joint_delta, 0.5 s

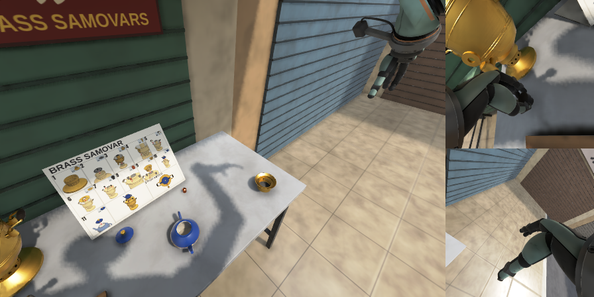R joints 126 83 -102 85 -140 118 -140, 520 -439 530, 1 0 -100, 50 -87 1, 81, tips 13 -10 103, 18 89 104, 3 90 105. L joints -27 62 -3 117 34 -76 111, 271 514 54, 0 0 -100, -56 -83 0, 18, tips 13 -24 105, 21 -54 105, 5 -55 105. Torso joints 270. Base. Camera 132 -9 689, 77 -9 -63, -10 -99 1

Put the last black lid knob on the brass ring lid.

R498500500500500499501500t500500500 L457587689639791218682485t502483495i498510497m500506497 B500500500
